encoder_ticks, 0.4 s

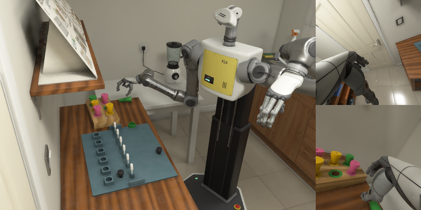R joints -15 2 49 125 5 -57 24, 271 -679 985, 35 -25 -90, 35 -86 37, 59, tips 12 14 134, 25 88 136, 7 89 135, -11 43 72. L joints 30 93 12 117 91 -93 36, 510 484 1426, 0 0 -100, -100 0 0, 104, tips 9 10 133, 25 -112 135, 7 -113 135, -11 -113 131. Torso joints 879. Base. Camera 1328 794 1901, -60 -63 -49, -73 68 2
1874,2073,2606,3471,2100,1397,2324,59,12,14,134,25,88,136,7,89,135,-11,43,72,2385,3105,2180,3381,3084,989,2454,104,9,10,133,25,-112,135,7,-113,135,-11,-113,131,879,0,0,2048

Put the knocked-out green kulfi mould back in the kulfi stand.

1897,2003,2647,3466,1994,1441,2481,59,12,13,134,25,89,136,7,89,135,-11,44,72,2384,3105,2181,3381,3085,989,2454,104,9,10,133,25,-112,135,7,-113,135,-11,-113,131,879,0,0,2048
